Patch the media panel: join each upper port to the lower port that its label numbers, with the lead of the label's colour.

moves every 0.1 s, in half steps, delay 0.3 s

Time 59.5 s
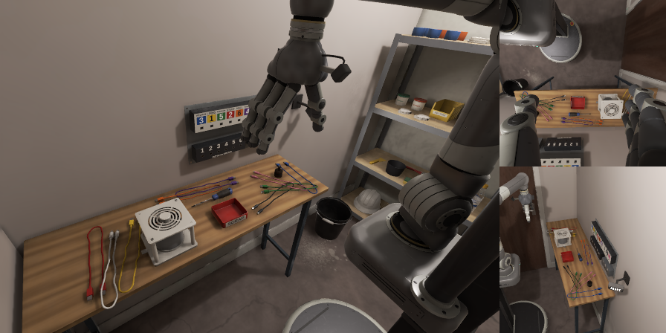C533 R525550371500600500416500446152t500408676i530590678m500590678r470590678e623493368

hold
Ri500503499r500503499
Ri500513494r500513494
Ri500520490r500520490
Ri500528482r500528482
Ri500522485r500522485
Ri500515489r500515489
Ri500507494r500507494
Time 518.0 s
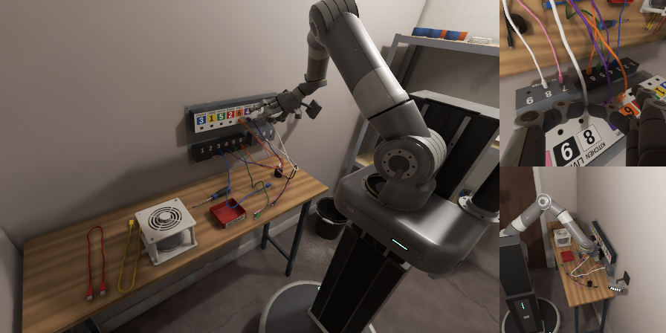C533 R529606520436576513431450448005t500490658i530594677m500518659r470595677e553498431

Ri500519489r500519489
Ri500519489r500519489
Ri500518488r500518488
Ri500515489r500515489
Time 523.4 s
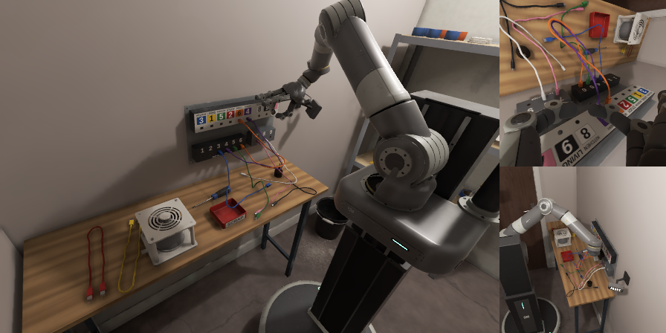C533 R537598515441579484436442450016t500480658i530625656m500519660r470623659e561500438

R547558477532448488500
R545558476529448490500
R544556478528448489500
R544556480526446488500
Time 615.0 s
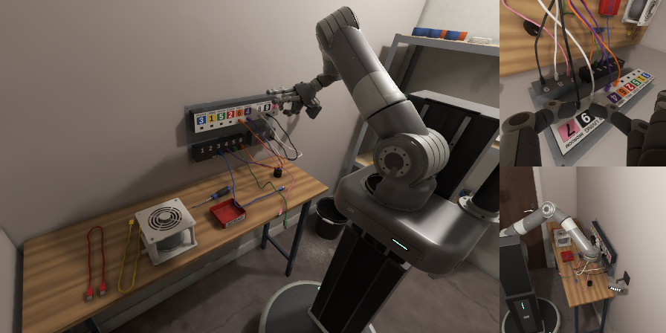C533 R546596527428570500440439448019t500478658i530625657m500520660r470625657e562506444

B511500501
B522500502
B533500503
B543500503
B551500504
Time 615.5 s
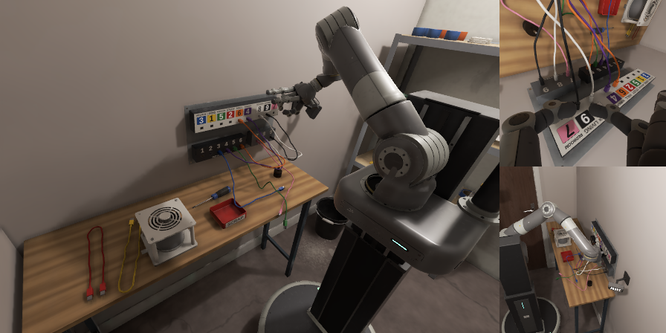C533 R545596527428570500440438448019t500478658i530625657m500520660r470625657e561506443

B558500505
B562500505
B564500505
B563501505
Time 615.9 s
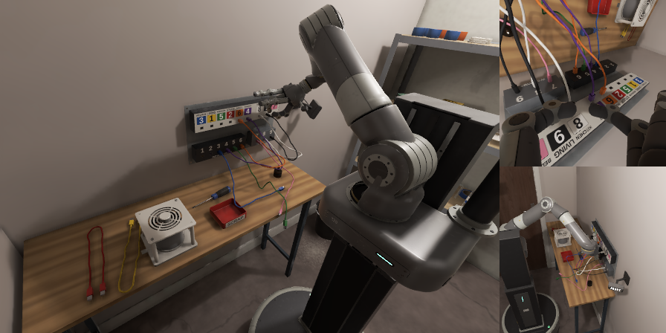C533 R528596515428570499441438448019t500478658i530625657m500520660r470625657e546506432

B560501505
B556500503
B549500502
B541500503
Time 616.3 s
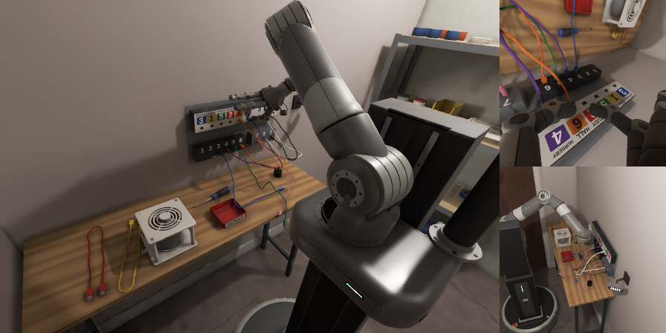C533 R503596497428570498442439447019t500478658i530625657m500520660r470625657e522506414

B531500502
B520500501
B508500501
hold
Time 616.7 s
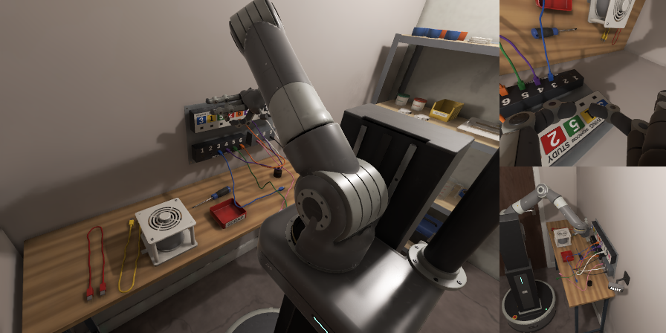C533 R484595483428570498442439446019t500478658i530625657m500520660r470625657e504506400

R504500501499500502500
hold
hold
hold
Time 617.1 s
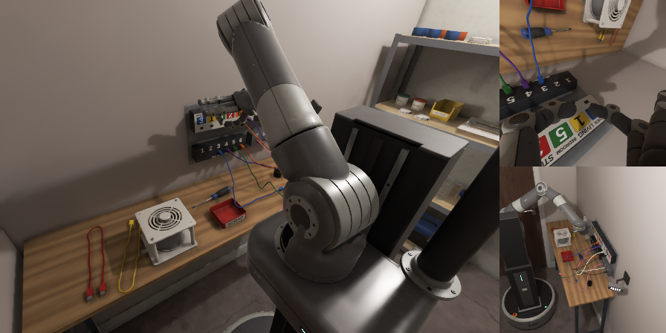C533 R479596480428570497442439446019t500478658i530625657m500520660r470625657e499506397

hold
hold
hold
R488502474506490496500t500499500m500502500
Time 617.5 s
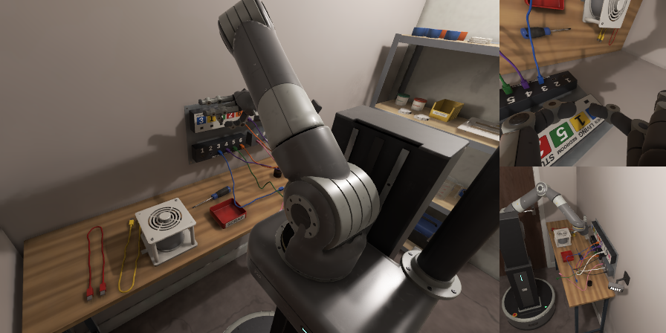C533 R480595480428569497443438446019t500478658i530625657m500520660r470625657e500506397

R474504448512478490500
R456506418518466485500
R448506400525458484500
R446508393527454484500
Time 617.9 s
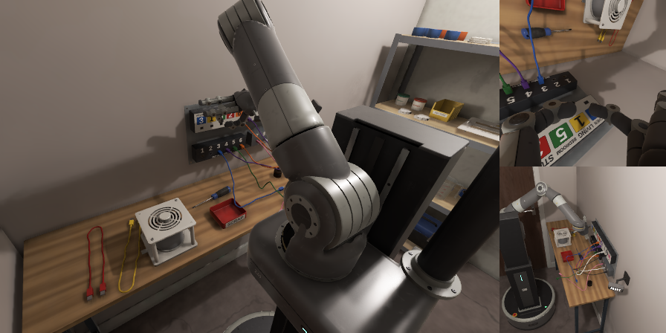C533 R479596478429570496444440443019t500478658i530625657m500520660r470625657e498505395

R444508392528452487500e432478402
R441512393526448488500
R436516395520444486500
R435520404516442487500
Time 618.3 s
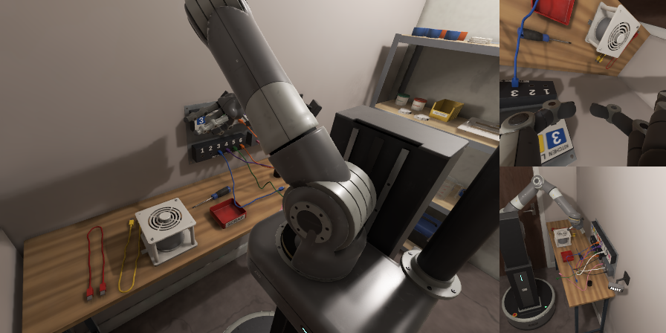C533 R469598457439579490458458419022t500477657i530625657m500522660r470625657e485499379

R433524409514440486500
R433526409513438488500
R431524409515438488500e456518422
R433524409516438491500e458520416
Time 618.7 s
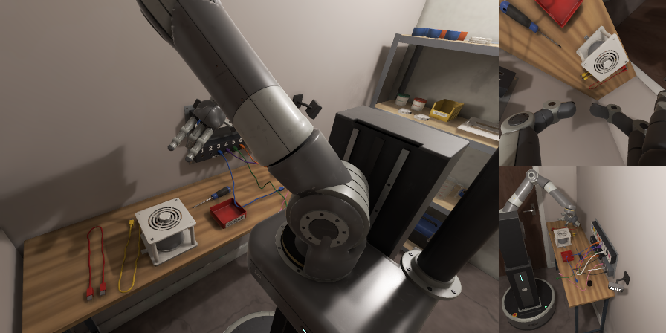C533 R455601434453586482494476403022t500477657i530625657m500522660r470625657e473497360

R433524409517440494500e467518415
R433526411516440497500e475518418
R436528413513440499500e478522426
R439532418506440500500
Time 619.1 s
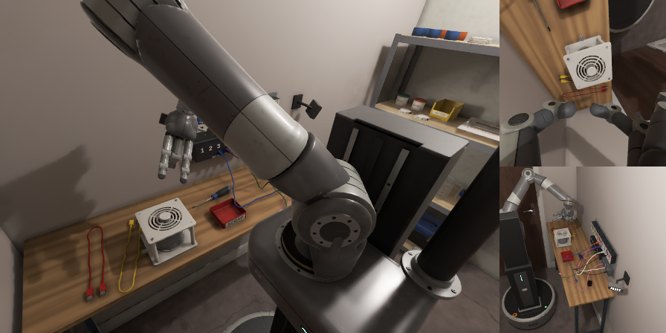C533 R441607414472592475538487409022t500477657i530625657m500522660r470625657e463500342

R441538423499440502500
R445542429494440500500
R445544429492440499500
R445544429492442499500
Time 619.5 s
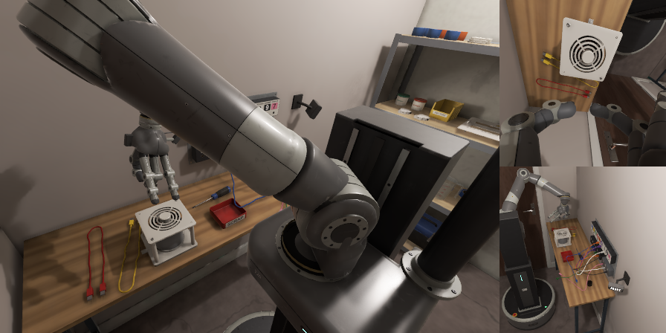C533 R426613394485595474576494435022t500477657i530625657m500522660r470625657e458505326

R447544429494442500500
R447542429494442498500
R445542429492442497500e475556482
R445548429492444497500
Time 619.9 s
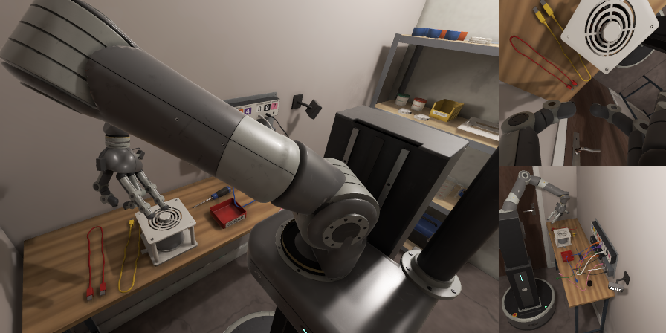C533 R414623378500594465597491477022t500477657i530625657m500522660r470625657e453513323

R448554432492446497500
R457564444492452499500
R467574458490460498500
R474578471489470500500
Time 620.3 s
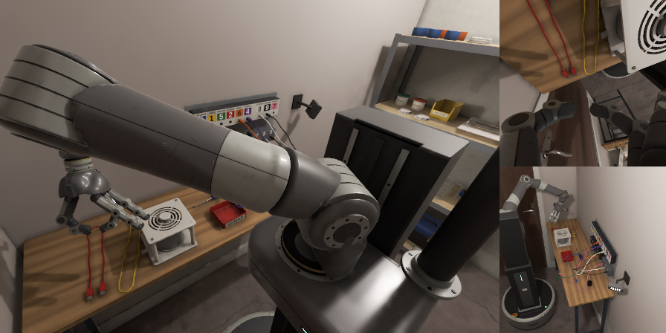C533 R403633362519592465597489523022t500477657i530625657m500522660r470625657e447525320

R480580480491476501500
R488578485493484502500
R493576491496490500500
R498564499
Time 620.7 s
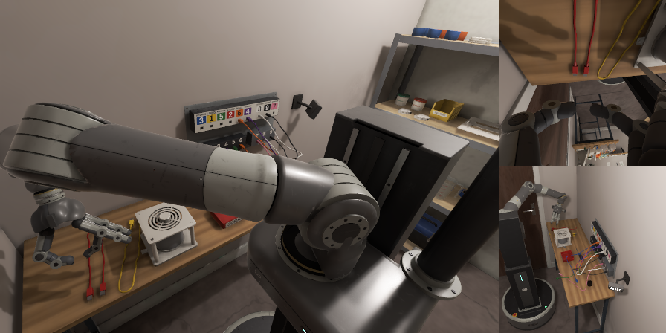C533 R395649352532589467584490553022t500477657i530625657m500522660r470625657e442542322

R502552501
R502528501
hold
R500500500
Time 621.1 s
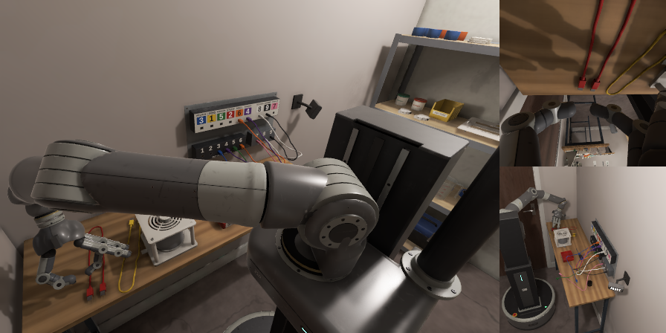C533 R393665350536587467578491562022t500477657i530625657m500522660r470625657e440556326

R500500500
R500502500
R500520500
R502538501
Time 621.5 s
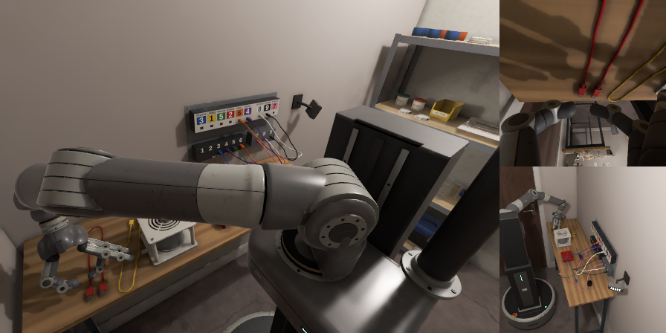C533 R393669350535588467579492561022t500477657i530625657m500522660r470625657e440558326

R502540501
R502536501
R502530501
R502526501
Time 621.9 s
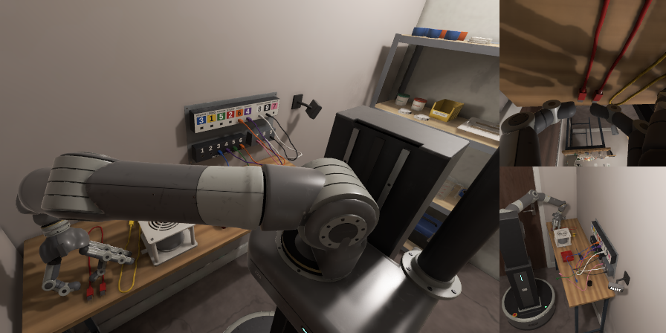C533 R393673350535588467579492561022t500477657i530625657m500522660r470625657e440562327

R501514503
R502506501t500499501
hold
hold
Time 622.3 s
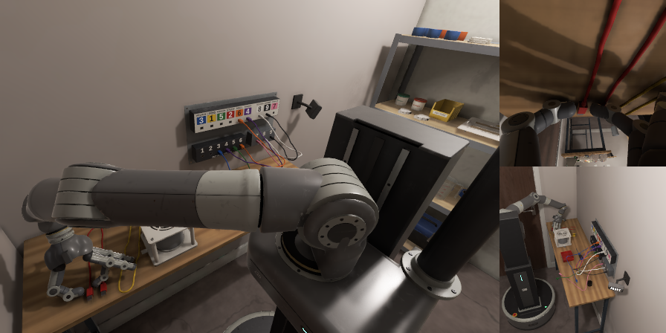C533 R394680350535588467579492561021t500477657i530625657m500522660r470625657e441567329

Rt500504501m500495500
hold
hold
Rt500503501m500495500
Rm500495500
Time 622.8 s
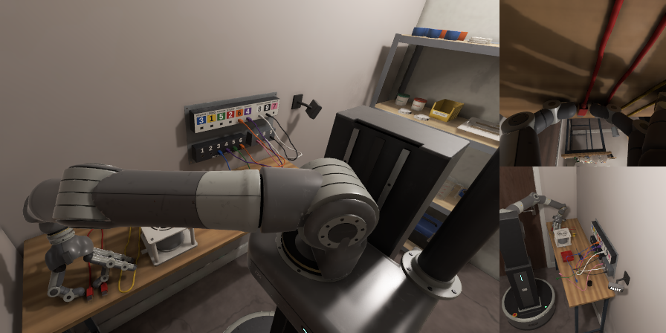C533 R393680350534588467579493561020t500478657i530625657m500521660r470625657e441567329

Rt500501500m500495498
Rt500508495i500496503m500484490r500496503
Rt500515491i500493506m500474482r500493506
Rt500518489i500493506m500472480r500492507
Rt500519489i500492506m500471481r500492506
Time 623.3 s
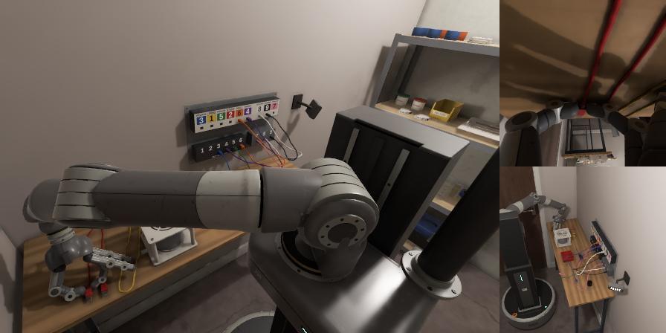C533 R393680350534588467579493561011t500481657i530625657m500516660r470625657e441567329

Ri500492506r500492506
Rt500519489i500492506r500492506
Ri500492506m500471480r500492505
Rr500492505
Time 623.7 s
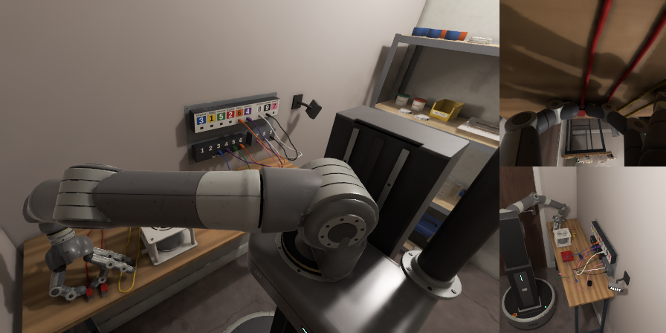C533 R394680350535588467579492561008t500482656i530622659m500514658r470617664e441567329

Rr500496502
R501492498i500492506r500495503
R501472498
R498450499t500519488i500492506r500495503
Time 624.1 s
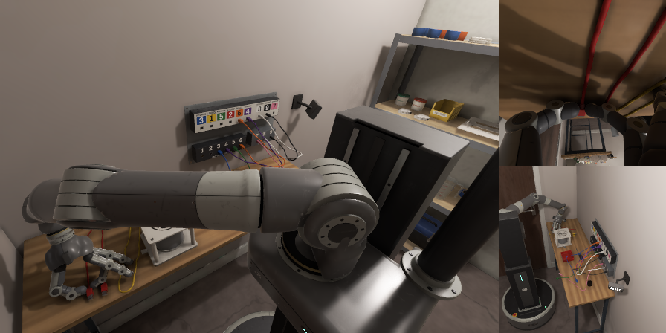C533 R394680351535588468579491561008t500482657i530620661m500514659r470606671e441568329

R499436504500504500500t500517489i500492505m500473482
R495426509500510500500t500514492i500492505m500477486r500496502
R489416513499518502500t500511494i500492505m500482490r500495502
R483406517497526503500t500509495i500492505m500485492r500497501
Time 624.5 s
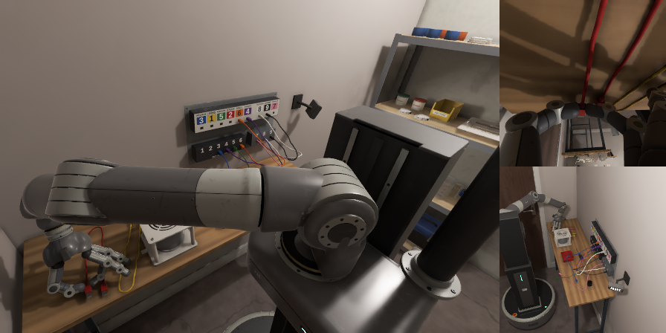C533 R394675350535588467579492561008t500482657i530613666m500514659r470602674e440562327

R480402518497532503500i500492504r500498501
R479400522499534502500i500492504r500498500
R479400522499532502500t500512493m500482489
R479400522497534503500t500514492i500496502m500479487r500499500
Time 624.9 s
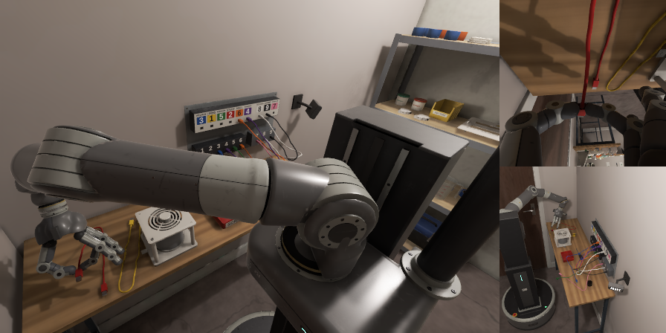C533 R391656353528588462587493550008t500482657i530603672m500514660r470596676e441548328

R478402524497536503500t500516491m500476485
R474404529499536502500t500517489m500473482
R471406532499538502500t500519487m500471479
R470406534500540500500r500499500
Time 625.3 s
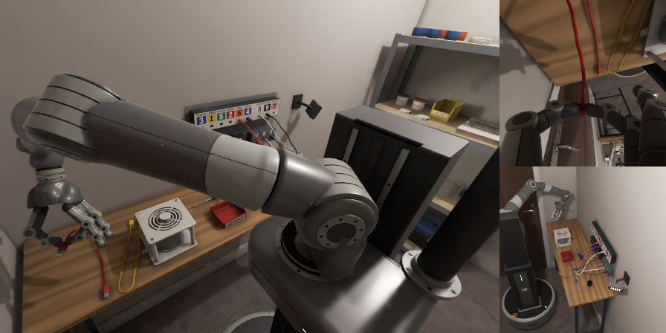C533 R386634358515588456597496525008t500482657i530596676m500514660r470594676e445532331

R469408538500542500500
R468408539500544500500m500471480
R469410538500542500500
R467408537499542502500
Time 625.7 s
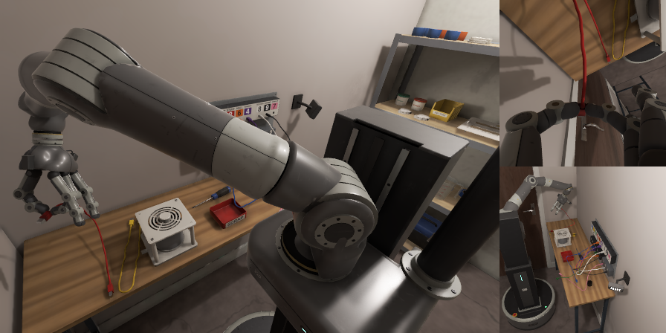C533 R379613365500588453600497495008t500482657i530595677m500514659r470595676e450520336

R467410537499544502500
R472412541500544500500
R476416542500546500500
R480424544500546500500
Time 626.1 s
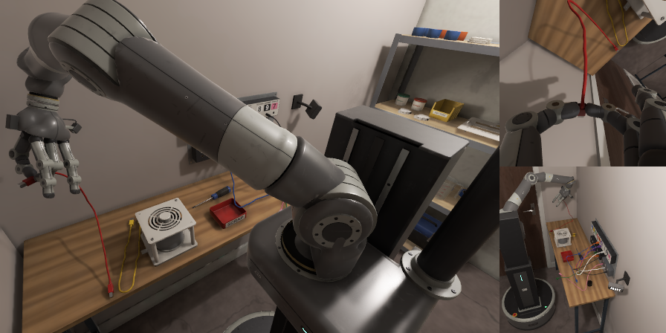C533 R372592373485588456593497462008t500483657i530595677m500514660r470594676e455511340

R489434543500544500500
R492446540500540500500
R495458532501532503500e507486488
R497474520501520503500
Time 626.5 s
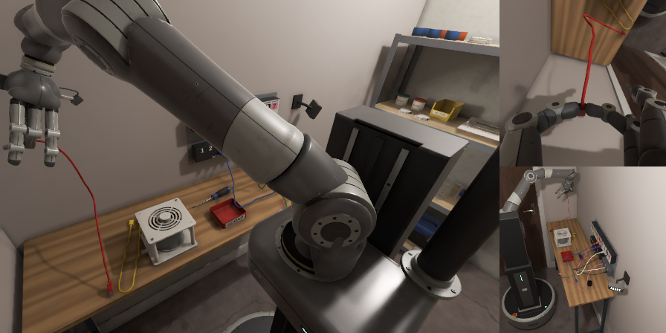C533 R366574383471588464574497433008t500483657i530595677m500514660r470594676e459505342

R498490506500508500500
Rt500517488m500473482
Rt500514491i500496501m500478486r500496502
Rt500511493i500494502m500483490r500493503
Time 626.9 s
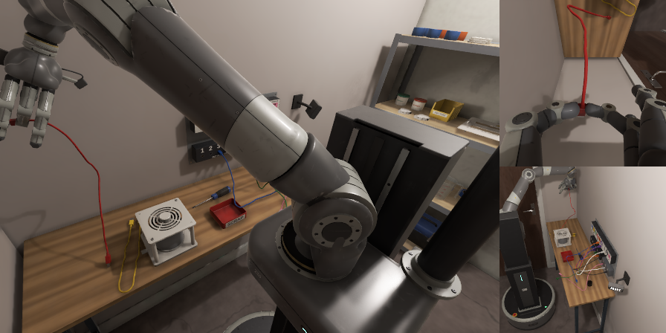C533 R365564390462588472555497417008t500483657i530595677m500514660r470594676e462502340

Rt500509495m500487493r500496502
Ri500501500r500501500
R501500498i500503499
Rr500503499
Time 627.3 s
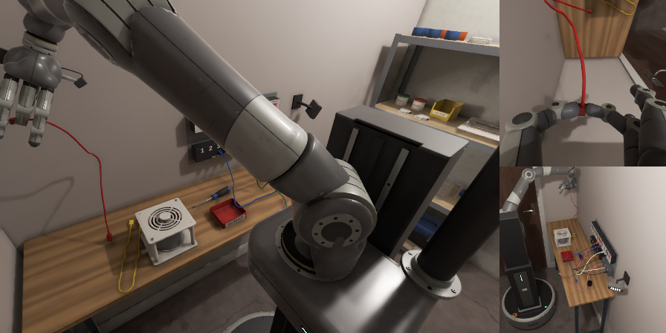C533 R364564390462588472555497416008t500482657i530591678m500514660r470591678e461502341

hold
Ri500502499r500502499
hold
hold
